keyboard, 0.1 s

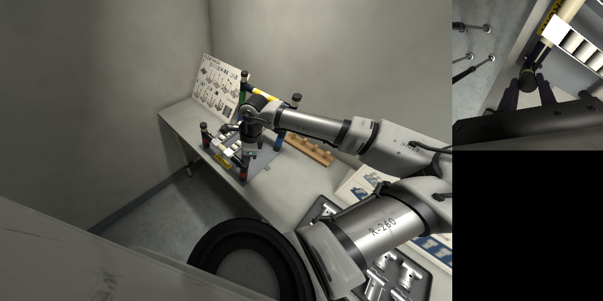R 75 465 344, 0 100 0, 4 0 100, 32. Base. Camera 620, 0 77 64, 100 0 0

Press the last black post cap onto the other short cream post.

> x10
